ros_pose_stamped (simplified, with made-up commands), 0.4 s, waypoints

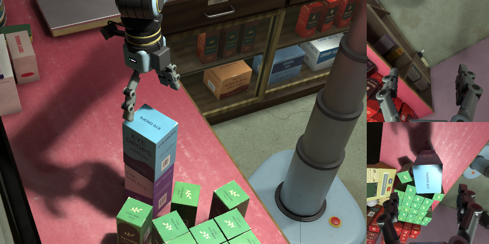R 477 -502 338, 8 11 -99, -88 47 -2, 104. L 615 241 263, 0 0 -100, 0 100 0, 104. Camera 1183 -370 1047, -68 -6 -73, -15 99 6
right_pose: {position: {x: 0.4775, y: -0.5021, z: 0.3376}, orientation: {x: -0.513, y: 0.856, z: 0.027, w: 0.060}}
right_gripper: {position: 0.1040}
left_pose: {position: {x: 0.6150, y: 0.2411, z: 0.2634}, orientation: {x: 0.000, y: -1.000, z: 0.000, w: 0.001}}
left_gripper: {position: 0.1040}

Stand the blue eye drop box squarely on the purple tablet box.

right_pose: {position: {x: 0.4761, y: -0.5041, z: 0.3543}, orientation: {x: -0.513, y: 0.856, z: 0.029, w: 0.059}}
left_pose: {position: {x: 0.6149, y: 0.2412, z: 0.2634}, orientation: {x: 0.000, y: -1.000, z: 0.000, w: 0.000}}
